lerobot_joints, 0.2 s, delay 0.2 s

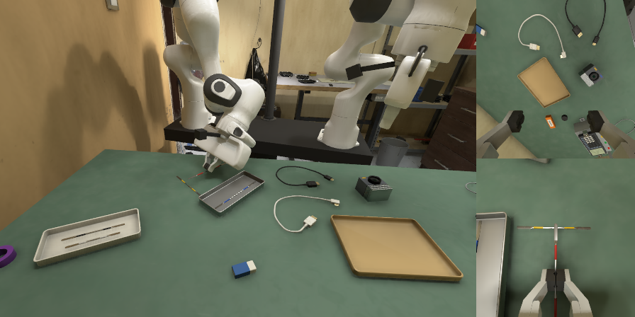R joints 21 29 13 121 -82 44 -47, 586 -86 35, 57 -36 -74, -53 -85 0, 2. L joints 12 5 -10 116 10 57 66, 639 320 253, 5 -12 -99, -93 36 -9, 80. Camera 1141 134 396, -85 -20 -49, -25 97 3
{"right_j1.pos": 20.9, "right_j2.pos": 28.8, "right_j3.pos": 13.4, "right_j4.pos": 120.6, "right_j5.pos": -81.8, "right_j6.pos": 44.1, "right_j7.pos": -47.4, "right_grip.pos": 2, "left_j1.pos": 12.1, "left_j2.pos": 5.2, "left_j3.pos": -10.1, "left_j4.pos": 115.7, "left_j5.pos": 9.6, "left_j6.pos": 56.6, "left_j7.pos": 65.7, "left_grip.pos": 100}

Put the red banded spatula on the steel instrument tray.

{"right_j1.pos": 22.1, "right_j2.pos": 32.7, "right_j3.pos": 15.2, "right_j4.pos": 110.6, "right_j5.pos": -76.4, "right_j6.pos": 46.2, "right_j7.pos": -56.2, "right_grip.pos": 0, "left_j1.pos": 12.1, "left_j2.pos": 5.1, "left_j3.pos": -10.1, "left_j4.pos": 115.8, "left_j5.pos": 9.5, "left_j6.pos": 56.6, "left_j7.pos": 65.8, "left_grip.pos": 100}
